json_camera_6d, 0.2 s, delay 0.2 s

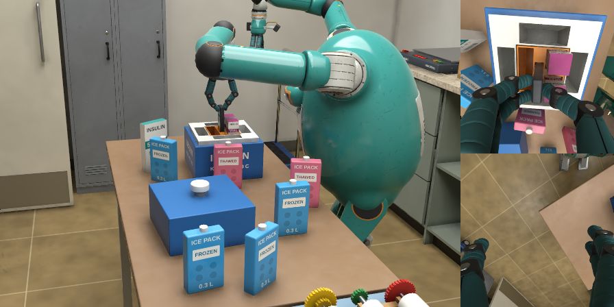R 107 -372 2199, -1 94 35, -24 33 -91, 126, tips 0 -75 146, 12 74 147, -12 74 147. L -30 -154 1832, -4 94 33, 97 -4 24, 9, tips 0 13 145, 12 -13 146, -12 -13 146. Base. Camera 1504, 1 -94 -34
{"right": {"position": [0.107, -0.372, 2.199], "rotation": [0.969, 0.094, -0.226, -0.245, 0.333, -0.911], "gripper": 0.126, "thumb": [0.000, -0.075, 0.146], "index": [0.012, 0.074, 0.147], "middle": [-0.012, 0.074, 0.147]}, "left": {"position": [-0.030, -0.154, 1.832], "rotation": [-0.238, -0.331, 0.913, 0.970, -0.043, 0.238], "gripper": 0.009, "thumb": [0.000, 0.013, 0.145], "index": [0.012, -0.013, 0.146], "middle": [-0.012, -0.013, 0.146]}, "base": [0.000, 0.000, 0.000]}

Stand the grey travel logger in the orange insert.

{"right": {"position": [0.107, -0.372, 2.199], "rotation": [0.970, 0.094, -0.226, -0.245, 0.333, -0.911], "gripper": 0.126, "thumb": [0.000, -0.075, 0.146], "index": [0.012, 0.074, 0.147], "middle": [-0.012, 0.074, 0.147]}, "left": {"position": [-0.030, -0.130, 1.841], "rotation": [-0.238, -0.331, 0.913, 0.971, -0.043, 0.237], "gripper": 0.000, "thumb": [0.000, -0.001, 0.138], "index": [0.012, -0.002, 0.142], "middle": [-0.012, -0.002, 0.142]}, "base": [0.000, 0.000, 0.000]}
